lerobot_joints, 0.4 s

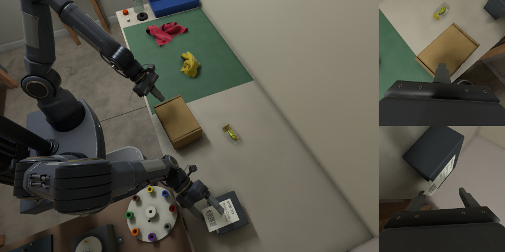R joints 17 46 2 108 53 -69 23, 523 -468 105, 42 -82 -39, 67 0 74, 87. L joints -3 31 18 114 133 -16 13, 495 29 162, 43 -39 -82, -67 -74 0, 0. Torso joints 516. Base. Camera 470 -489 820, 12 46 -88, 94 -34 -4
{"right_j1.pos": 17.2, "right_j2.pos": 45.5, "right_j3.pos": 1.8, "right_j4.pos": 107.9, "right_j5.pos": 53.5, "right_j6.pos": -69.5, "right_j7.pos": 22.5, "right_grip.pos": 79, "left_j1.pos": -3.2, "left_j2.pos": 30.7, "left_j3.pos": 18.0, "left_j4.pos": 113.5, "left_j5.pos": 132.7, "left_j6.pos": -15.9, "left_j7.pos": 13.5, "left_grip.pos": 0, "t1.pos": 516.2, "forward.pos": 0.0, "left.pos": 0.0, "turn_left.pos": 0.0}

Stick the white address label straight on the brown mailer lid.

{"right_j1.pos": 17.2, "right_j2.pos": 45.6, "right_j3.pos": 1.8, "right_j4.pos": 107.7, "right_j5.pos": 53.6, "right_j6.pos": -69.3, "right_j7.pos": 22.3, "right_grip.pos": 44, "left_j1.pos": -3.1, "left_j2.pos": 30.9, "left_j3.pos": 18.0, "left_j4.pos": 113.3, "left_j5.pos": 132.7, "left_j6.pos": -15.9, "left_j7.pos": 13.3, "left_grip.pos": 0, "t1.pos": 516.2, "forward.pos": 0.1, "left.pos": 0.0, "turn_left.pos": 0.0}
